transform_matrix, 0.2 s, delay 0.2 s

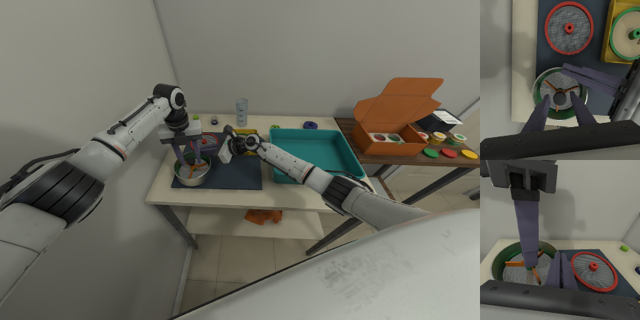R 653 -15 62, 52 75 -41, 82 -57 0, 3. L 593 21 80, 0 0 -100, -13 -99 0, 50. Camera 144 -25 552, 62 -21 -75, -32 -95 0
right matrix: 0.231 0.821 0.523 0.653 0.334 -0.572 0.749 -0.015 0.914 0.002 -0.406 0.062; gripper: 0.003
left matrix: 0.992 -0.126 -0.001 0.593 -0.126 -0.992 0.001 0.021 -0.001 -0.001 -1.000 0.080; gripper: 0.050

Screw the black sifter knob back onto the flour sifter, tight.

right matrix: 0.233 0.821 0.522 0.653 0.331 -0.571 0.751 -0.015 0.914 -0.003 -0.405 0.062; gripper: 0.000
left matrix: 0.996 0.086 -0.001 0.594 0.086 -0.996 0.001 0.021 -0.001 -0.001 -1.000 0.080
